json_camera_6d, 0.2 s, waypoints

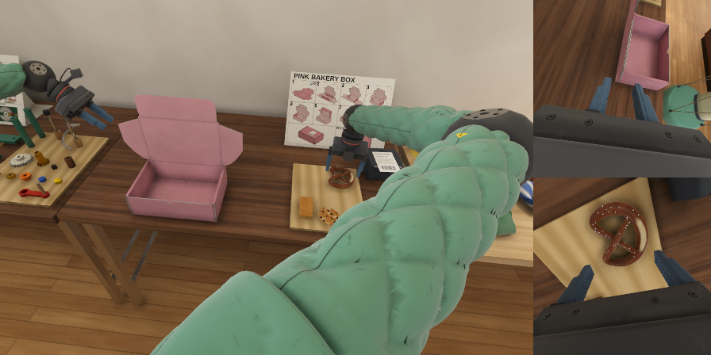R 271 -27 1023, -3 73 68, 97 19 -16, 97. L -516 -178 926, 72 56 41, -9 66 -74, 35. Base. Camera 1528, 3 -73 -68
{"right": {"position": [0.271, -0.027, 1.023], "rotation": [0.247, -0.656, 0.713, 0.968, 0.192, -0.159], "gripper": 0.097}, "left": {"position": [-0.516, -0.178, 0.926], "rotation": [0.683, -0.501, -0.531, -0.092, 0.662, -0.744], "gripper": 0.035}, "base": [0.000, 0.000, 0.000]}

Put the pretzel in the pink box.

{"right": {"position": [0.283, -0.036, 1.036], "rotation": [0.242, -0.658, 0.713, 0.970, 0.190, -0.154], "gripper": 0.097}, "left": {"position": [-0.516, -0.178, 0.928], "rotation": [0.683, -0.502, -0.531, -0.092, 0.662, -0.744], "gripper": 0.035}, "base": [0.000, 0.000, -0.001]}
